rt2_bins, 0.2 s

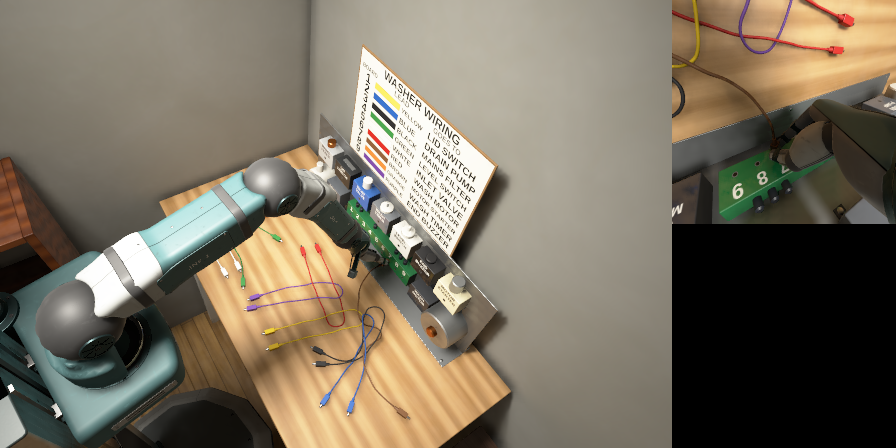R 712 -73 71, 60 -58 -54, 8 72 -69, 0, tips 17 36 124, 16 56 126, 7 45 63. Base. Camera 110 -425 1134, 44 40 -80, 73 -68 7

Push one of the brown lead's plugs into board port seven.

0 128 128 128 129 128 127 255 128 128 128 128 128 128 128 128 128 128 128 128
